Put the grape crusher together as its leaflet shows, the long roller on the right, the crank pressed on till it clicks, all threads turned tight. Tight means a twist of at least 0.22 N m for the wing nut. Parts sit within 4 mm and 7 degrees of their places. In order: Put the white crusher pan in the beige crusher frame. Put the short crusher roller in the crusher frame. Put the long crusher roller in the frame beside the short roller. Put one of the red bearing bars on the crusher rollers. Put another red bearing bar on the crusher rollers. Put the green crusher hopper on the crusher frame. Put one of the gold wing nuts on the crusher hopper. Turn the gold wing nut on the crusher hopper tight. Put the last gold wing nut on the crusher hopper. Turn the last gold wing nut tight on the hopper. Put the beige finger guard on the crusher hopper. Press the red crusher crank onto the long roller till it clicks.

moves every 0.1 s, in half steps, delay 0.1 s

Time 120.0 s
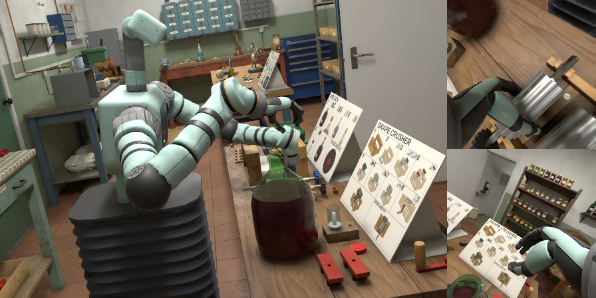C516 R532570535530586541592463511026t513520605i520559605m505558606e450574467 L537653630497579561496439579063t513499605i520423606m505424606e492603676

Lt500497500i500503500m500505500
Li500503500m500505500
Lt500498500i500503500m500500499
Lt500497500i500503500
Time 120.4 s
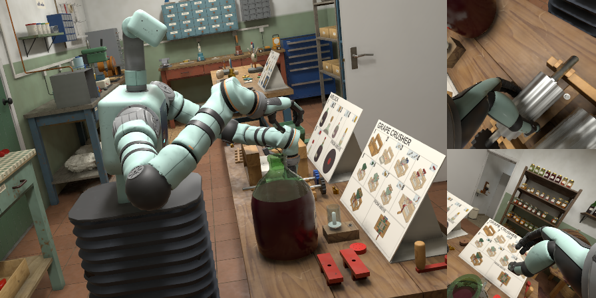C516 R532570535530586541592463511026t513520605i520559605m505558606e450574467 L537653630497579561496439579055t513496605i520427606m505429606e492603676

Li500503500
Li500499499
Lt500497500i500499500
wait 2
Lt500496500i500503500m500503500
